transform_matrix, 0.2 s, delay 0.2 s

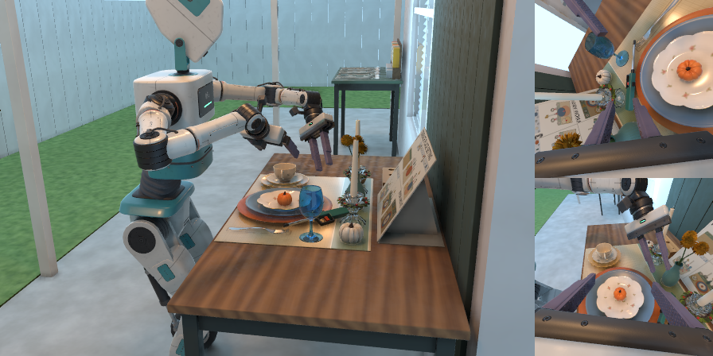R 403 -118 238, 21 79 -57, 94 -33 -10, 118. L 548 -37 168, 21 -64 -74, -70 43 -57, 38. Base. Camera 611 -1765 679, -14 94 -31, 99 14 -3
right matrix: 0.266 0.940 0.213 0.403 0.519 -0.326 0.790 -0.118 0.812 -0.100 -0.575 0.238; gripper: 0.118
left matrix: -0.683 -0.699 0.213 0.548 -0.639 0.431 -0.637 -0.037 0.353 -0.571 -0.741 0.168; gripper: 0.038
base: 0.000 0.000 0.000

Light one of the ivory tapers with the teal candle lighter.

right matrix: 0.060 0.997 0.042 0.348 0.453 -0.064 0.889 -0.109 0.890 -0.034 -0.456 0.255
left matrix: -0.723 -0.573 0.386 0.570 -0.685 0.528 -0.501 -0.057 0.083 -0.627 -0.775 0.100
